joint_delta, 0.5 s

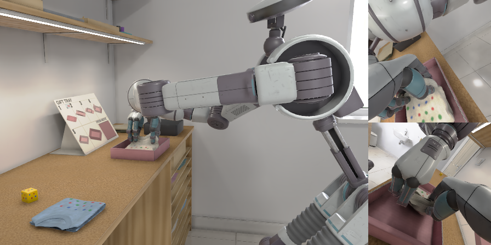R joints 75 45 -22 67 101 -97 -79, 770 -412 60, 1 25 -97, 6 97 25, 1, tips 22 50 152, 30 72 154, 6 70 153. L joints 111 -11 -90 63 89 -62 -19, 671 -402 57, 0 18 -98, 1 98 18, 2, tips 22 -45 153, 31 -68 154, 6 -67 155. Torso joints 393. Base. Camera 281 1144 428, 15 -97 -17, -99 -15 0

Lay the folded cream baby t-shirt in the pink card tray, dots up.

R503503502481499491483499t503523490i499483494m500494497 L496479502475496501495498t503471488i498518492m501510495 B500500500
